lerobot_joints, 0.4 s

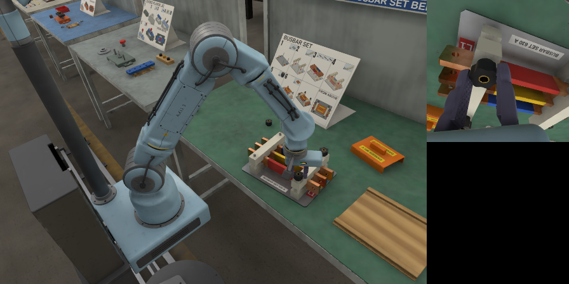R joints 36 31 4 117 -13 37 -78, 433 -239 107, 0 0 -100, -63 78 0, 29. Torso joints 564. Camera -119 -666 824, 42 65 -63, 78 -62 -12
{"j1.pos": 35.5, "j2.pos": 30.8, "j3.pos": 3.7, "j4.pos": 117.5, "j5.pos": -13.0, "j6.pos": 36.9, "j7.pos": -77.7, "grip.pos": 40, "t1.pos": 564.3}

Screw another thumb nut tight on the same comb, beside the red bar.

{"j1.pos": 23.2, "j2.pos": 32.2, "j3.pos": -11.1, "j4.pos": 115.5, "j5.pos": 1.0, "j6.pos": 38.5, "j7.pos": -35.8, "grip.pos": 0, "t1.pos": 564.3}
